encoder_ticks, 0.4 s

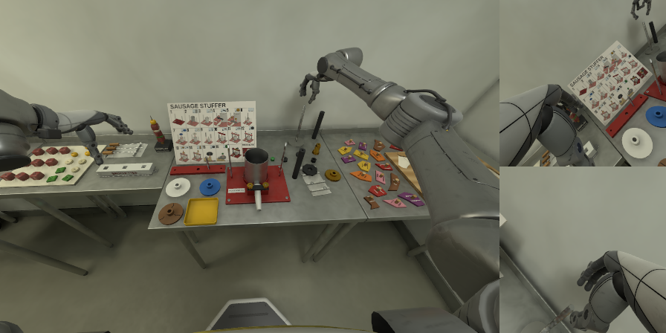R joints 78 44 -59 48 79 -49 3, 920 -319 282, 16 6 -98, 94 28 17, 44, tips 14 21 134, 26 81 135, 6 81 135, -11 43 71. L joints 43 106 -46 135 63 -39 51, 556 379 314, 17 -5 -98, -95 25 -17, 104, tips 9 10 133, 25 -112 135, 6 -113 135, -11 -113 131. Torso joints 798. Base. Head -3 46. Camera 137 -4 637, 69 -4 -72, -5 -100 0
2940,2547,1381,2598,2951,1486,2079,44,14,21,134,26,81,135,6,81,135,-11,43,71,2534,3250,1526,3589,2767,1606,2625,104,9,10,133,25,-112,135,6,-113,135,-11,-113,131,798,0,0,2048,2013,2571

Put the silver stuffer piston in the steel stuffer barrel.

2935,2520,1375,2551,2935,1510,2078,45,14,20,135,26,81,135,6,82,135,-11,43,71,2534,3251,1526,3589,2768,1608,2625,104,9,10,133,25,-112,135,6,-113,135,-11,-113,131,798,0,0,2048,2012,2571
